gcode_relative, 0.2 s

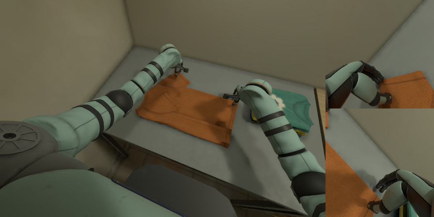R 585 -115 27, 0 0 -100, 100 1 0, 32, tips 13 17 105, 18 62 105, 3 62 105. L 662 189 26, 0 0 -100, -100 0 0, 32, tips 13 -17 104, 18 -61 105, 3 -61 105. Base. Head 22 53. Camera 109 28 589, 48 23 -85, 38 -92 -4

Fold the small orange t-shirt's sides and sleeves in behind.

T1 G91 G1 X0.2 Y0.0 Z-0.6 A0.0 B0.0 C0.0 S32.0
T2 G91 G1 X0.3 Y0.2 Z-1.0 A0.0 B0.0 C0.0 S31.9
